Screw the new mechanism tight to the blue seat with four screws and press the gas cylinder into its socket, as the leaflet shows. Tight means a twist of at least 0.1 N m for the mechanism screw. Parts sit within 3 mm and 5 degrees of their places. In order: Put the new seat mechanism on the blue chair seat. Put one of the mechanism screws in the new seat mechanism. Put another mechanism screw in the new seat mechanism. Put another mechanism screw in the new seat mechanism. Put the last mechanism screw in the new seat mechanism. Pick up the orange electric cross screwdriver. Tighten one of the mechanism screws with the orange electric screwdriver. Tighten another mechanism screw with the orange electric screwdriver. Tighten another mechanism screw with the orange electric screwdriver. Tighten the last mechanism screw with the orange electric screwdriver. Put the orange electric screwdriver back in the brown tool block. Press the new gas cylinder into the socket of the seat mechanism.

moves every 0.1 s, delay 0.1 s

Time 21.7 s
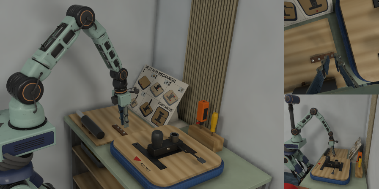C522 R493689621515598509554499416020e442552581

R500508500
R500515500500500501500
R500516500
R500513500
R499511500
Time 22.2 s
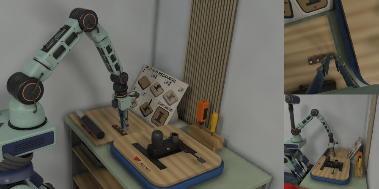C522 R493695621514599509554500416020e445555582

R500509500
R500508500
R500507500
R500504500
hold
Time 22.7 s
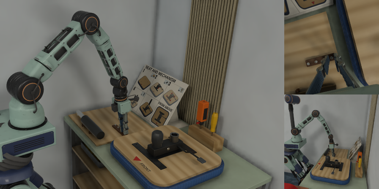C522 R493700621514599509554500416020e447558584

hold
R500500500500500500480
hold
hold
hold
hold
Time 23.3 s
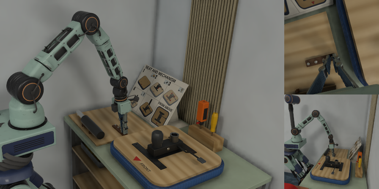C522 R493700621515599509554500416010e447559585

hold
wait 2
R500489500
R502478499
R511469495
R522466491
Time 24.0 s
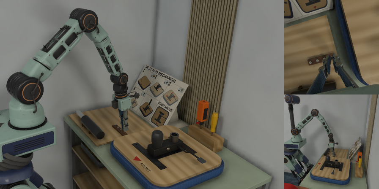C522 R494693621515598509554500416010e445556583

R532469486
R540473483
R543477482
R544479481
R545481479
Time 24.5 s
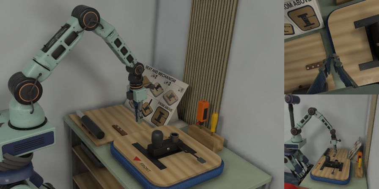C522 R513678612515599508554499416010e449551571

R545482478
R544484476499500499500
R542486474
R542488471
R542490468
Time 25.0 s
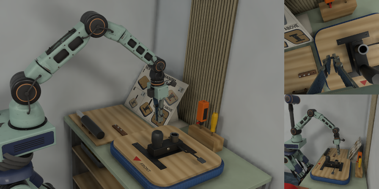C522 R537668599515599507554498416010e458556563

R541493466
R538495466
R537499464
R537503462
R535510463
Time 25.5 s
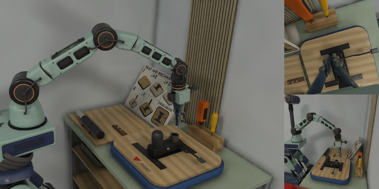C522 R559666579515599507554498416010e469565555

R533517466
R525527474
R517533482
R509529491
R503521497
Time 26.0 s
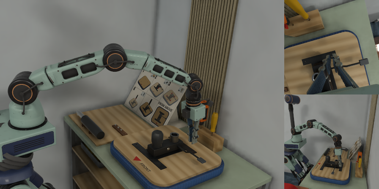C522 R573678565514599506554497416010e480583548

R501510500
hold
hold
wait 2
R500505501
R500510501500500499500
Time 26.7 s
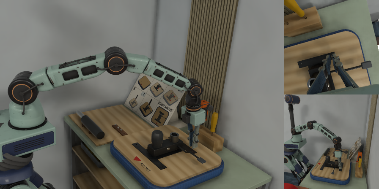C522 R574682565515599506554497416010e481587548

R500510500
R500505500
R500504500
R500505500
R500505500
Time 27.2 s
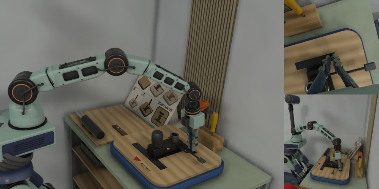C522 R574686565516599506554497416010e482588548

R500504500
hold
hold
R500502500500500500514
R500502500500500500510
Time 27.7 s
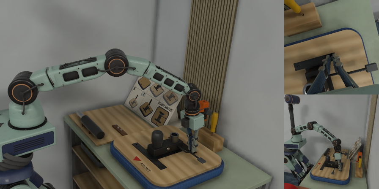C522 R574687565516598506554496416010e482589548

hold
hold
R500494501
R500483501
R496472505
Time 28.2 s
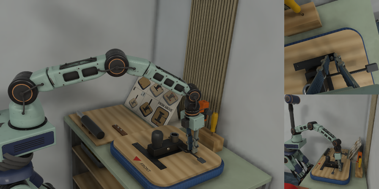C522 R574687565516598506554496416020e482588548

R491466513
R484470524
R476479534
R471489541
R470497544
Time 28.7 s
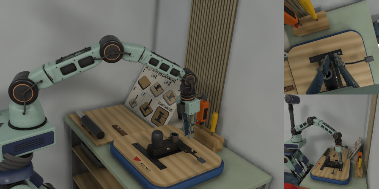C522 R566672575517598506554496416020e475575552

R468503544500500501500
R468506541
R466506539
R463506538
R459506536
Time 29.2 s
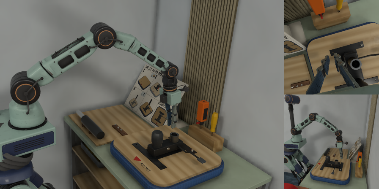C522 R549674598516598507554497416020e466566564

R458506532
R456507528501500501500
R454507525
R452507523
R451506520
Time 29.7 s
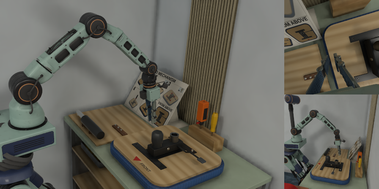C522 R525678615516598508554498416020e455557573

R451506517
R451506516
R453510515
R456515515
R467518511
